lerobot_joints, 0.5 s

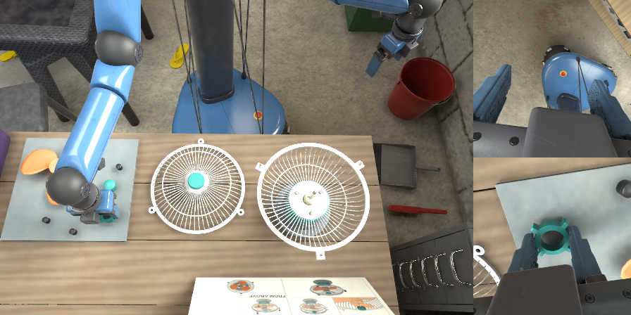R joints 33 28 63 0 -92 -15, 514 -502 35, 0 0 -100, -32 -95 0, 40. L joints 25 0 115 0 -114 -12, 388 360 102, 0 0 -100, 23 -97 0, 94. Torso joints 778. Base. Camera 826 -278 918, -35 15 -92, 36 93 2
{"right_j1.pos": 33.4, "right_j2.pos": 27.9, "right_j3.pos": 63.4, "right_j4.pos": -0.1, "right_j5.pos": -91.5, "right_j6.pos": -14.7, "right_grip.pos": 42, "left_j1.pos": 25.1, "left_j2.pos": -0.4, "left_j3.pos": 114.6, "left_j4.pos": 0.0, "left_j5.pos": -114.2, "left_j6.pos": -11.5, "left_grip.pos": 100, "t1.pos": 777.7, "forward.pos": 0.0, "left.pos": 0.0, "turn_left.pos": 0.0}

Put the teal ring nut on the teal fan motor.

{"right_j1.pos": 33.4, "right_j2.pos": 27.9, "right_j3.pos": 67.4, "right_j4.pos": -0.1, "right_j5.pos": -95.5, "right_j6.pos": -14.7, "right_grip.pos": 0, "left_j1.pos": 25.1, "left_j2.pos": -0.3, "left_j3.pos": 114.6, "left_j4.pos": 0.0, "left_j5.pos": -114.2, "left_j6.pos": -11.5, "left_grip.pos": 100, "t1.pos": 777.7, "forward.pos": 0.0, "left.pos": 0.1, "turn_left.pos": 0.0}
